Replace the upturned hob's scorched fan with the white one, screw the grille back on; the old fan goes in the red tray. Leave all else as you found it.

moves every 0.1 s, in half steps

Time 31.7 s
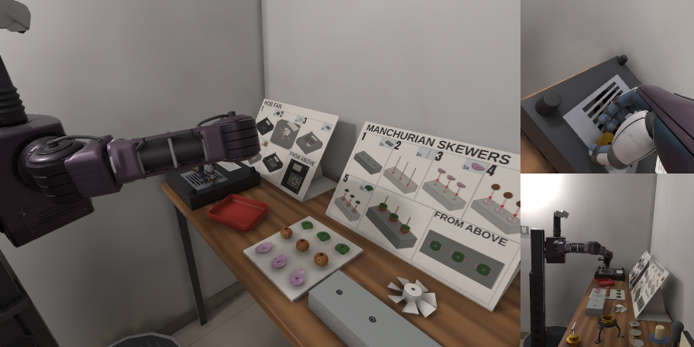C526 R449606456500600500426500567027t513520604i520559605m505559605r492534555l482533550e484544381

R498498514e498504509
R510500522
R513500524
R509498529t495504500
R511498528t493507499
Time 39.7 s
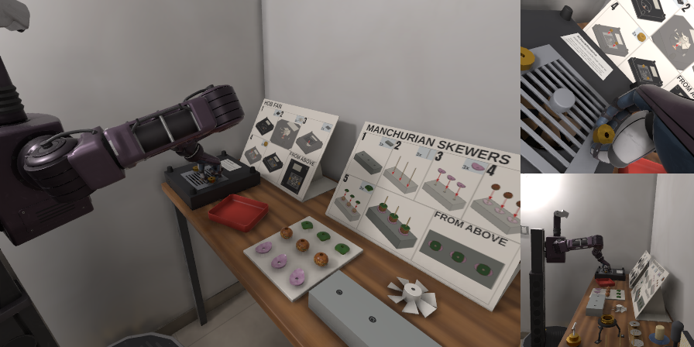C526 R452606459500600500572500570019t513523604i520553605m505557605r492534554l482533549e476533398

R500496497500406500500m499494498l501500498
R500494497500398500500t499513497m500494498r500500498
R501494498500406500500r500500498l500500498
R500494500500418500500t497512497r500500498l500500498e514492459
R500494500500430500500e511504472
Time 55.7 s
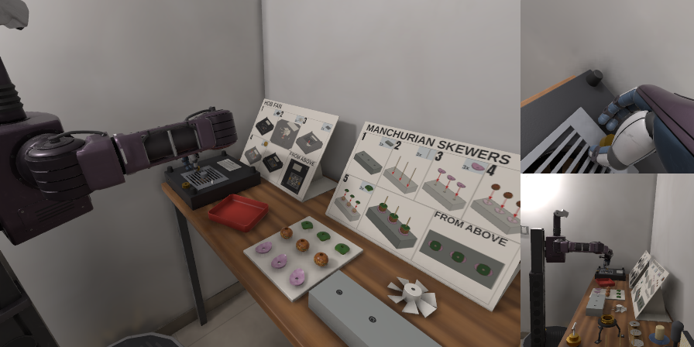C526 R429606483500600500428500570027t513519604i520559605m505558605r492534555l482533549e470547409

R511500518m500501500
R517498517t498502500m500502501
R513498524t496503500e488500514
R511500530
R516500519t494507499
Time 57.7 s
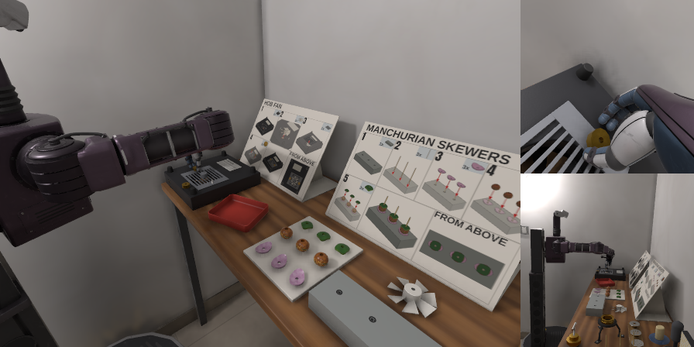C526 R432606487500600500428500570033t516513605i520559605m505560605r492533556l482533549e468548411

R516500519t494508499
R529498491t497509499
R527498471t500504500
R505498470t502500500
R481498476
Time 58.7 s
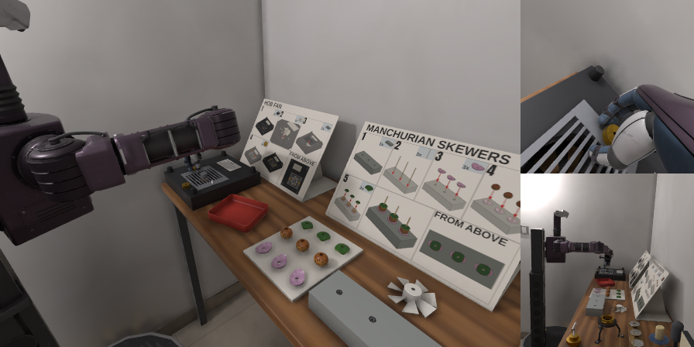C526 R432606480500600501428500570029t513519604i520558605m505564606r492533556l482533550e473546405

R474500533i500501500m500493498
R494500529m500498499
R512498520m500501500
R517498520
R515500526t495504499
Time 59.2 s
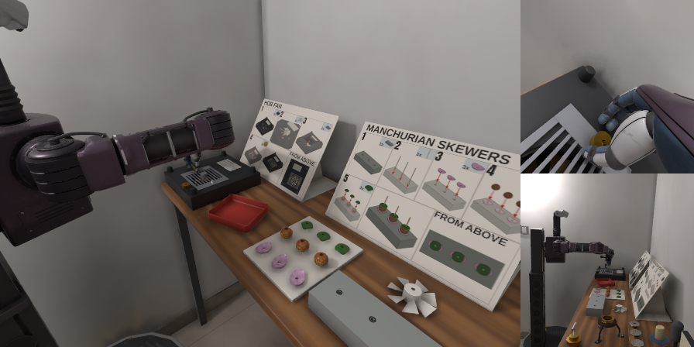C526 R432606486500600500428500570033t517514605i520559605m506559605r492533556l482533550e468549411

R509500529t494506499
R514500517t494509499
R529498491t497510499
R529498472t500504500
R505498470t502499500e518486481
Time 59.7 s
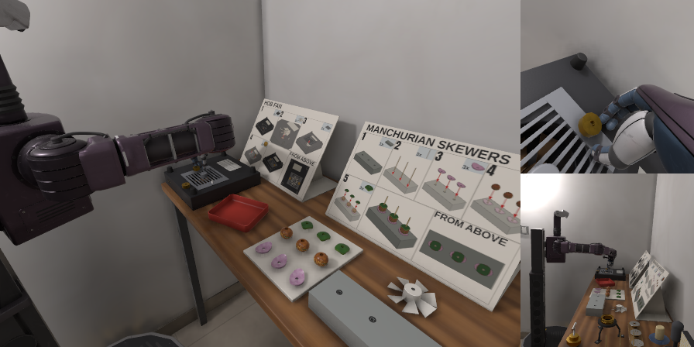C526 R437606487500600500428500570025t510522604i520559605m506560605r492533556l482533550e470550409

R481498476e511484491
R471500475e509486487
R476500469
R483500467i500496500
R480500483i500498500m500496499
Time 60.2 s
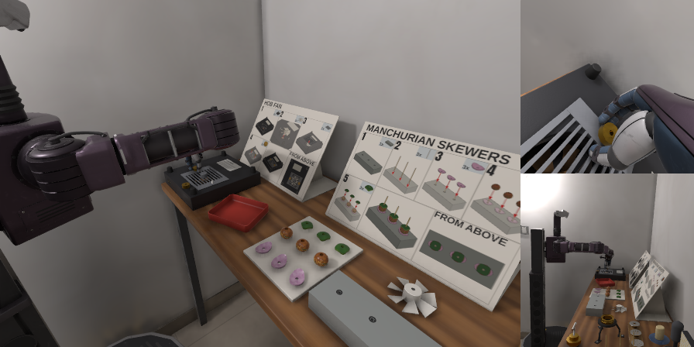C526 R432606481500600500428500570030t512520604i520559605m505565606r492533556l482533550e473546405

R471498515m500493499
R474498533i500501500m500493499
R494500529m500498500
R510500519m500501500
R516500519
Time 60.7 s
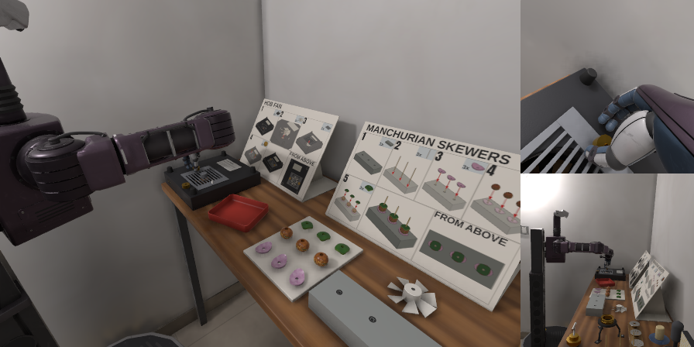C526 R430606485500600500428500570030t517517604i520560605m506558605r492533556l482533550e469548410

R517500523t495503500
R520500522t493505500
R512500508t493508499
R497500482t496507499
R491498471t500502500e518486481
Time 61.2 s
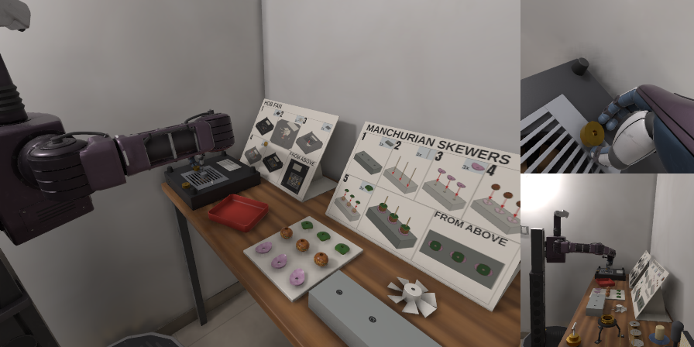C526 R434606487500600500428500570027t509520604i520560605m506560605r492533556l482533550e469549410

R493498481t503500500e510488488
R497498495t504499500e503496497
Re500500500
hold
R494500498
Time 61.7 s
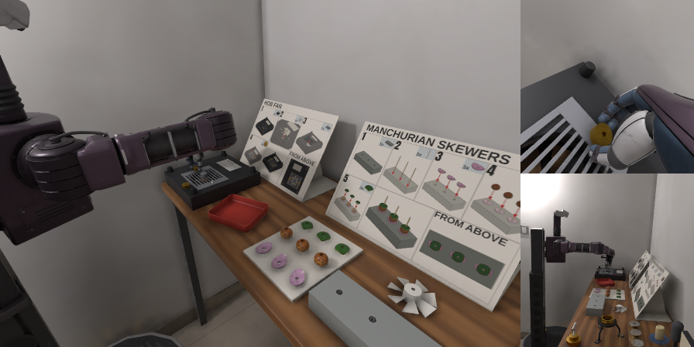C526 R433606485500600500428500570027t513519604i520560605m506560605r492533556l482533550e470548409

R481500492
R471498491
R482498500
R500500513
R509500521
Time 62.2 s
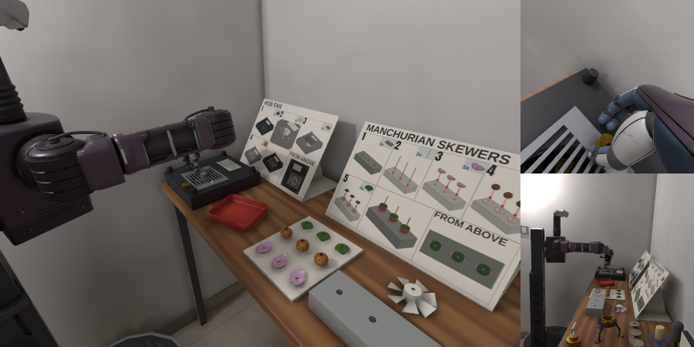C526 R430606484500600500428500570030t515517604i520560605m506560605r492533556l482533550e470548409

R512498523t498502500
R511498528t495504500
R511500528t494507500
R523500507t495509499
R532498480t498508499e521494478
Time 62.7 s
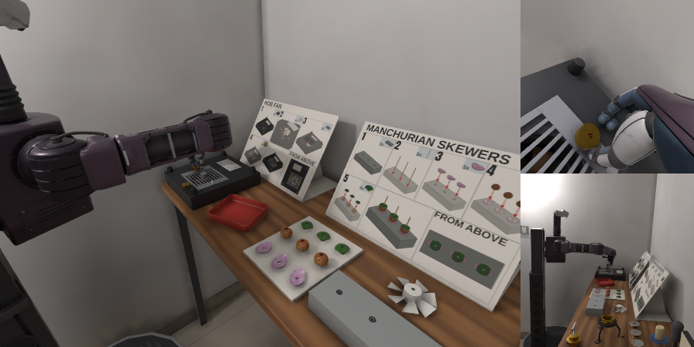C526 R434606489500600500428500570028t511519605i520560605m506560605r492533556l482533550e468550412

R519498469t501502499
R491498474t502499500
R475500476
R474500472t501498500i500495499
R480498468i500495499
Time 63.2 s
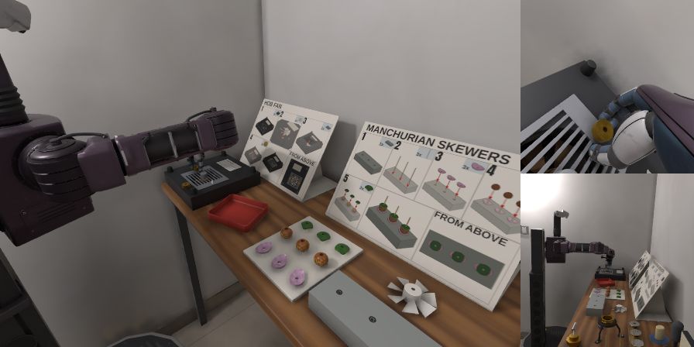C526 R434606483500600500428500570030t512520604i520562606m505562606r492533556l482533550e472547407

R482500472i500495499
R476500498i500499500m500494499
R471500528i500501500m500492498
R484500534m500496499
R503498524m500499500
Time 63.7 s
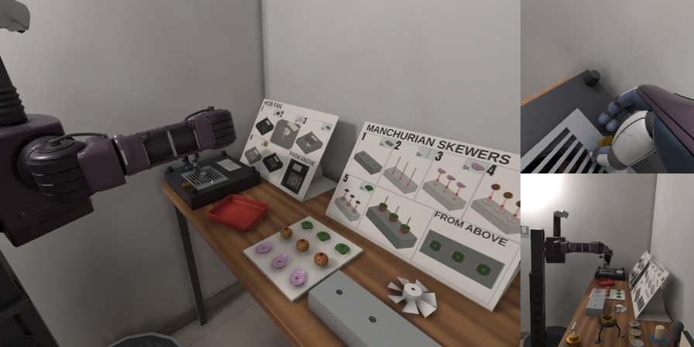C526 R429606484500600500428500570028t514518604i520559605m505558605r492533556l482533550e470547409

R516498519m500502500
R516500521
R514500527t494504499m500501500
R511500528t493507499
R522498505t494509499e504496495
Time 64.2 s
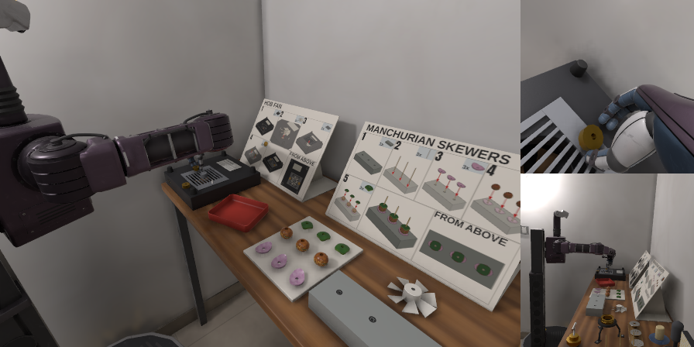C526 R433606489500600500428500570031t512516604i520559605m505560605r492533556l482533550e467550412

R532498480t498508499
R517496470t501501500
R491498474t503498500
R475500476t503497501i500499500
R474500472i501496500
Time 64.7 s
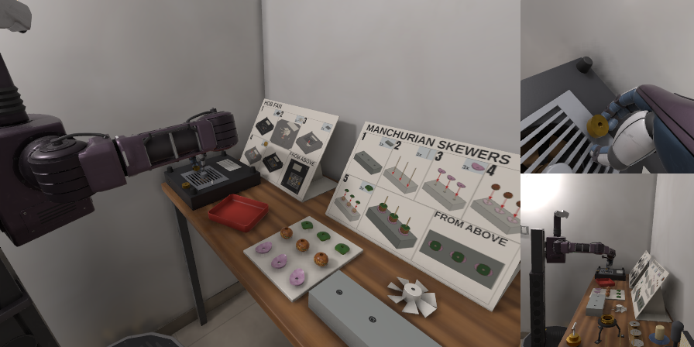C526 R435606484500600500428500570029t512520604i520563605m505560605r492533556l482533550e471548408

R480500468i500495500
R482500469i500496500
R474500496i500499500m500494499
R470500527m500492499
R484500534i500501500m500496499
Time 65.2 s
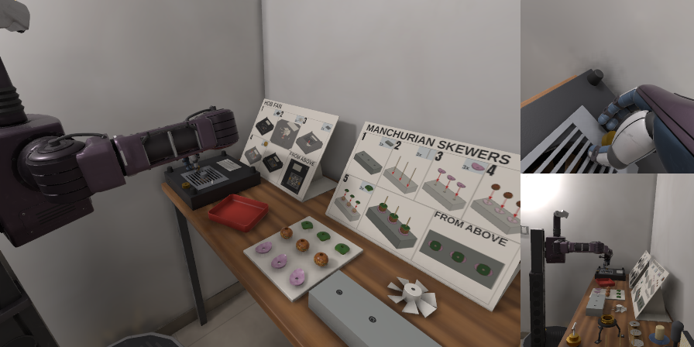C526 R429606482500600500428500570027t513519605i520559605m505559605r492533556l482533550e471547408

R505500525m500499500
R516498519m500501500
R516498521t495502499m500502500
R512500526t493504499e487502515
R511500528t492507499m500501500
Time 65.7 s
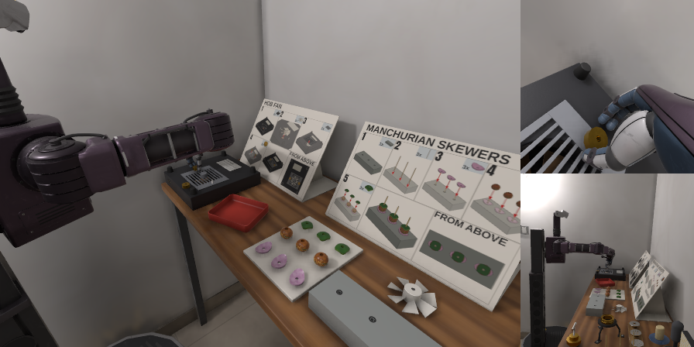C526 R432606488500600500428500570034t515512605i520559605m505559605r492533556l482533550e468549411

R522498505t495510499
R534498479
R519498469t501501500
R491498474t502498500
R474500478
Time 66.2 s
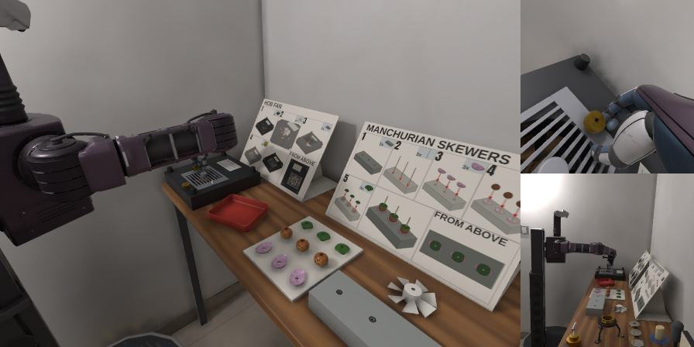C526 R436606485500600501428500570028t511521604i519563606m505560605r492533556l482533550e471549408

R474500472t502498500
R480498468i500495499
R483500470i500496499
R476500498i500499500m500494499e492488509
R470500527m500492499
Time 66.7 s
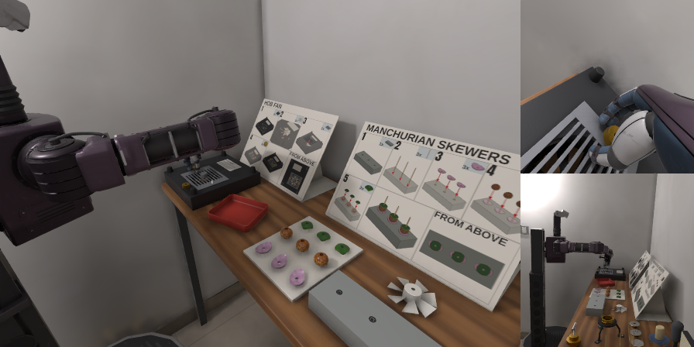C526 R431606480500600500428500570029t513519604i520559605m505563606r492533556l482533550e472546406

R481498534i500501500
R503500524m500499500
R517498517m500501500
R517500520t495503500m500502500
R512500529t493504500
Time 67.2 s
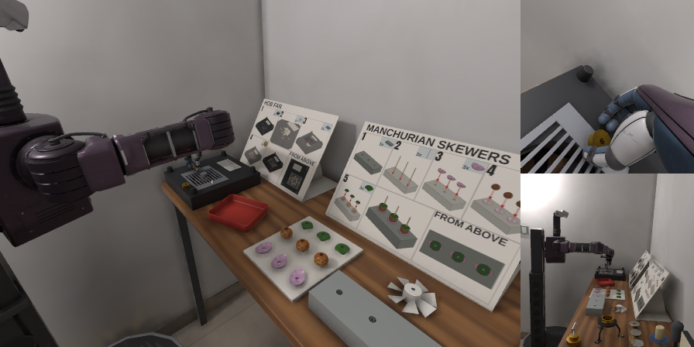C526 R432606487500600500428500570033t516513605i520559605m505559605r492533556l482533550e468549411

R511500528t493507499
R522500505t495509499
R532498478t499507499
R519498469t502501500
R491498474t502498500
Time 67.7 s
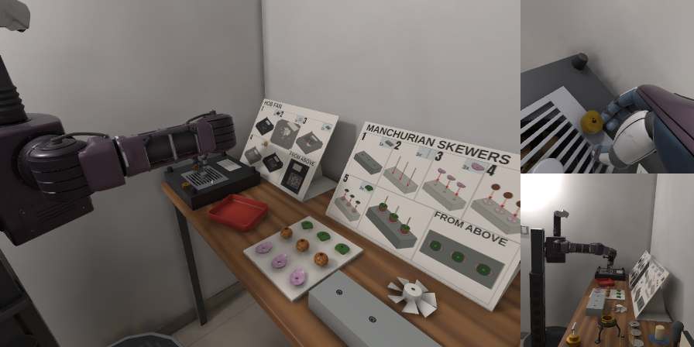C526 R437606486500600500428500570026t510522604i520561605m505560605r492533556l482533550e470550408

R474500478t502497500e509486489
R474500472e509482487
R480498468i500495500
R483500470
R476502498i500499500m501494499
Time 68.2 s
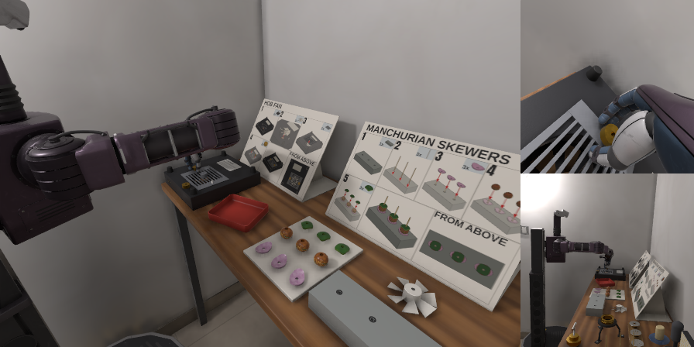C526 R432606480500600500428500570030t512519604i520559605m505565606r492533556l482533550e473546405

R470500527m500492498
R481498534i500501500m500495499
R503500524m500499500
R517500517m500501500
R517500520t496503500
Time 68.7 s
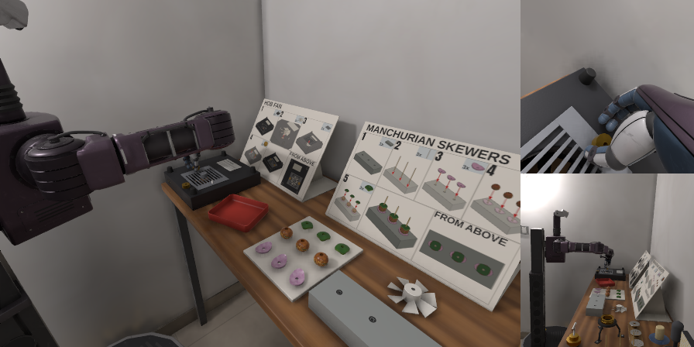C526 R430606485500600500428500570030t517516605i520559605m505558605r492533556l482533550e469548410

R517500523t494505500m500501500
R516500519t494507500
R504498495t496508499
R495498472
R492498472t501501499e516486485
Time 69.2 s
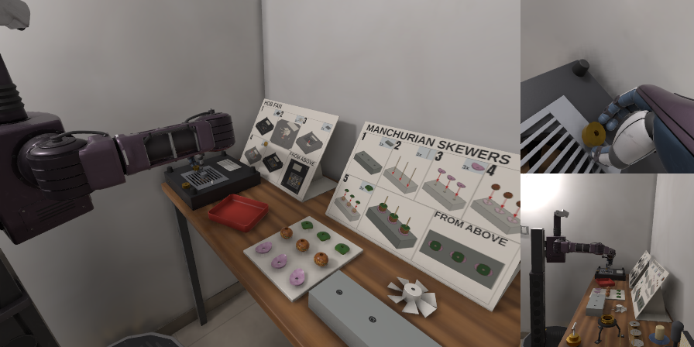C526 R433606486500600500428500570026t509520604i520559605m505559605r492533556l482533550e470549409

hold
Rt503500500
Rt502499500
Rt501499501
R507498504
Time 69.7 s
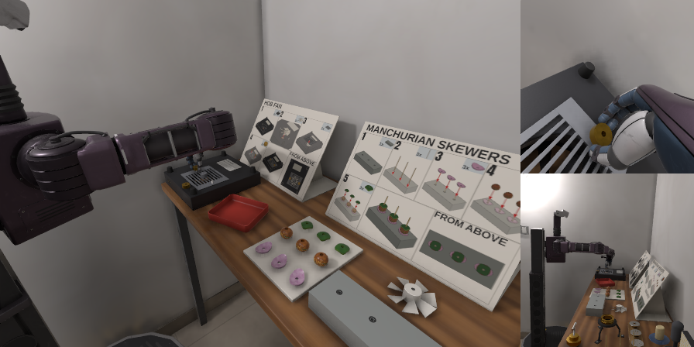C526 R433606485500600500428500570027t512520604i520559605m505559605r492533556l482533550e470548409

R522498514
R521500510
R504500493
R487498478
R478498471
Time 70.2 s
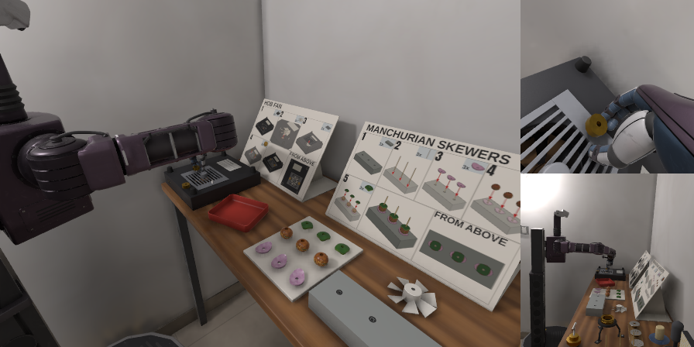C526 R435606485500600500428500570029t512519605i520563606m505559605r492533556l482533550e471548408

R478500468i500495499
R482500466i500495499
R479500482
R471500512i500500501m500493499
R476500532m500493499
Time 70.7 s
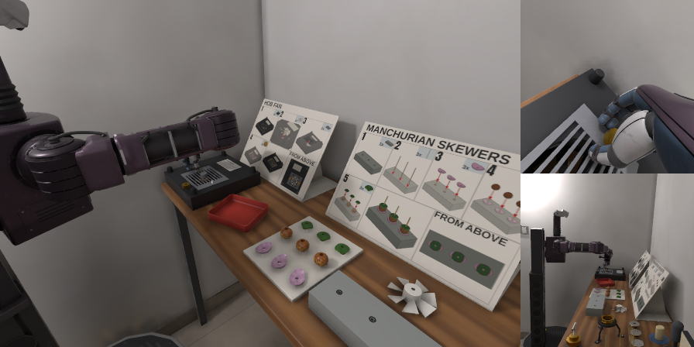C526 R430606481500600500428500570027t512519605i520558605m505560605r492533556l482533550e472547407

R494500529i500501500m500498500
R512498520m500501500e492500512
R516498519
R519498521t495502499
R519500521t494505498
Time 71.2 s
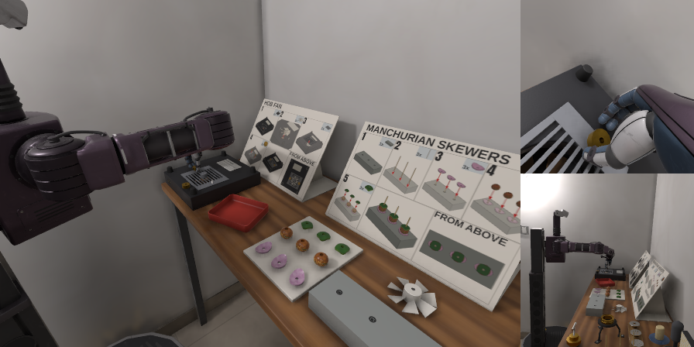C526 R432606486500600500428500570033t516514605i520559605m505559605r492533556l482533550e469548410

R512500508t494507498
R497500482t497506498
R491498471t499503500
R493496481t502501500
R497498495t503500501
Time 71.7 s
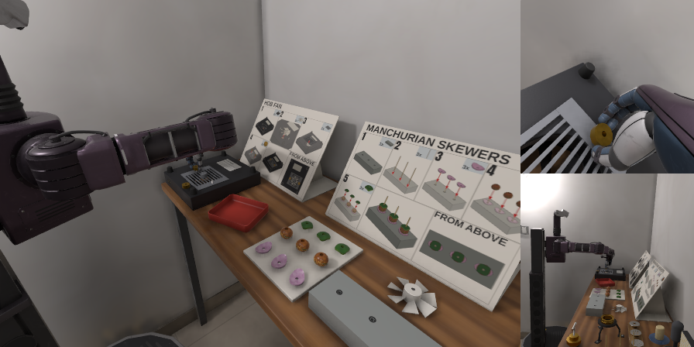C526 R433606484500600500428500570026t510521604i520559605m505559605r492533556l482533550e471548408

Rt502499501
hold
Rt501496500i500503500m500503500
R497500500500504500500
R497502500500510500500
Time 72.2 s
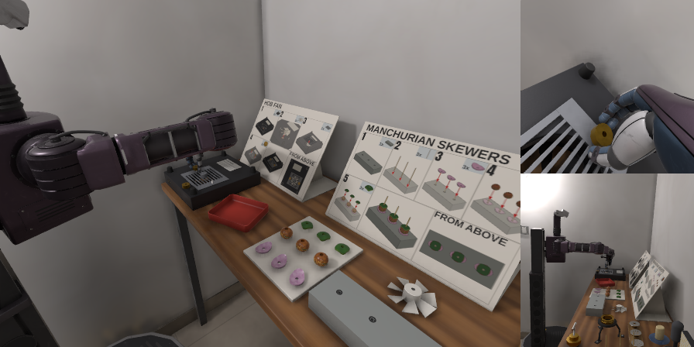C526 R433606484500600500429500570031t513517604i520561605m505562605r492533556l482533550e471548408

R497502500500526500500t500499500e502472494
R497500500501542498500
R497498497500548500500
R496498499500546500500
R497500500500546500500
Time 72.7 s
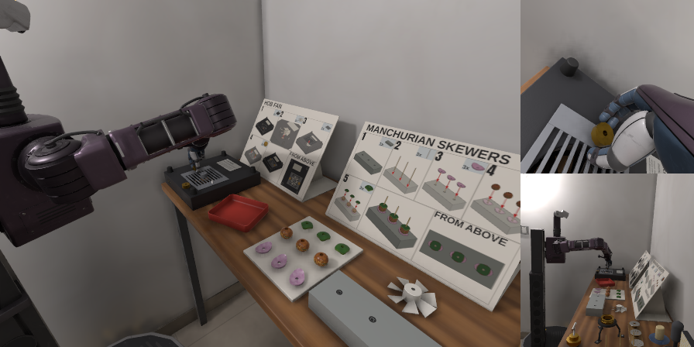C526 R433606484500600500456500590033t513516604i520562605m505562605r492533556l482533550e470537408

R497498500500546500500
R496498499500550500500
R497500497500556500500t500506500i500495500m500494500
R497500500500564500500t500502500i500498500m500498500
R499498502500574500500t500507499i500497500m500497499r500501499l501500499
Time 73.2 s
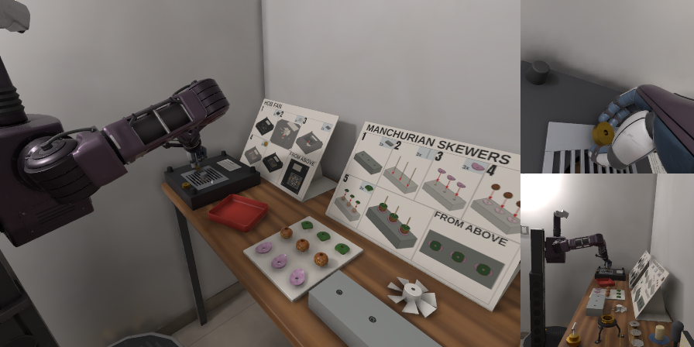C526 R433606484501600500502500600027t513520604i520559605m505559605r492533556l482533550e466531411

R499498502500588500500t500504500i500495500m500495500r500501500e481526528
R496498502501592498500m500496500
R496500499501566498500t500498500i500495500m500496500
R496500499500526500500t501501500i500499500m499500500
R498500499500472500500t501506498i499498499m500498499r500500499
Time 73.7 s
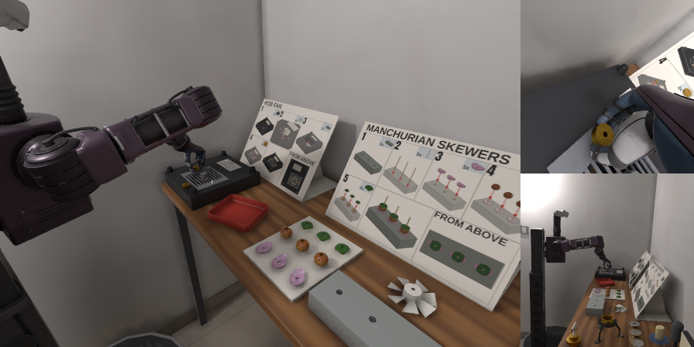C526 R433606485501600500557500582023t512520605i520556606m505556605r492534556l483533550e460536417

R498498499500428500500t501512498i499497499m500496499r500500497l500500498
R500496497500412500500t501514497i499495499m500494498
R498496499500416500500t500512497l500500498
R498496499500428500500t499511497i499493498m500494498r499500498l500500498e517486477
R497494500500438500500r499500498
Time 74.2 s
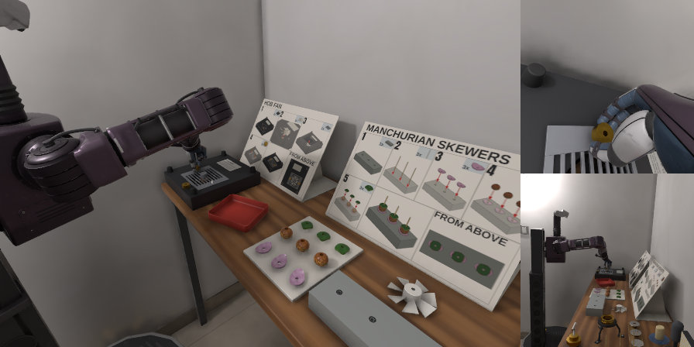C526 R433606484501600500495500600020t514523604i520556606m505556605r492534552l482533547e468535409

R497494500500448500500r500500498l500500498
R497494500502454501500t498511497r500500498
R497494500502456501500
R497494500500458500500i500494499r500500498l500501498
R498496499500456500500
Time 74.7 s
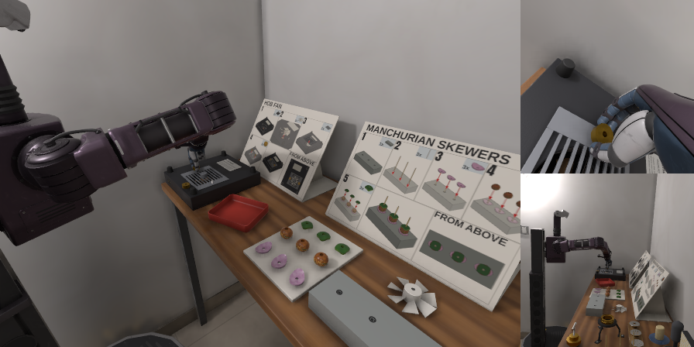C526 R433606484500600500454501589020t513523604i520555605m505556605r492534550l482533545e470538408

R498496499500454500500
R499496502501450498500r500501499l500501499
R499496502501444498500
R497498500500434500500
R497498500500424500500e463532540
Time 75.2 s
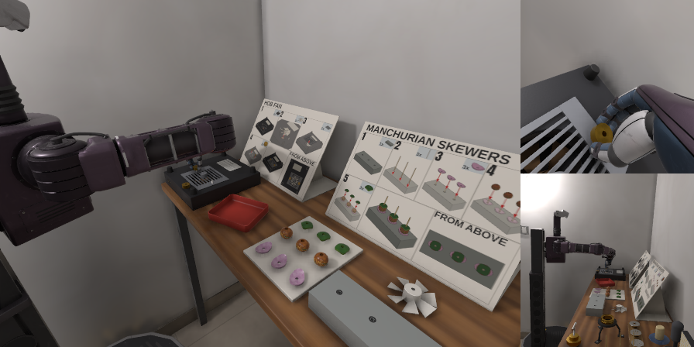C526 R433605484500600500418500557020t512523604i521555606m505556605r492535548l482535543e469551410

R498498499500416500500r500501499
R497498500501418498500e437508559
R496500499500444497500
R496498499
R497498497498496499500
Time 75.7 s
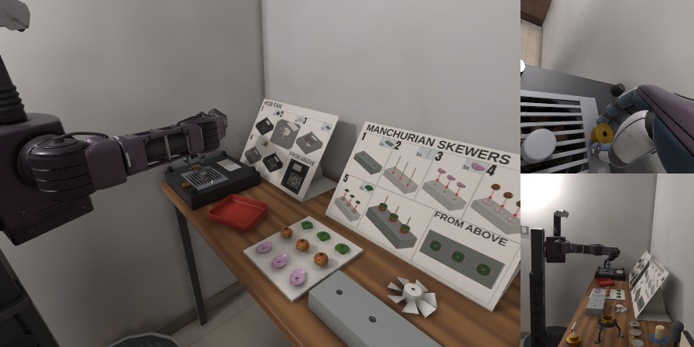C526 R433605484500600500400500507020t511523604i521555606m505556605r492536547l482535543e458554420

hold
hold
R497488500500500497500
R497478497500502497500
R492478488501514498500t502511497i498494498m500493497e528476479
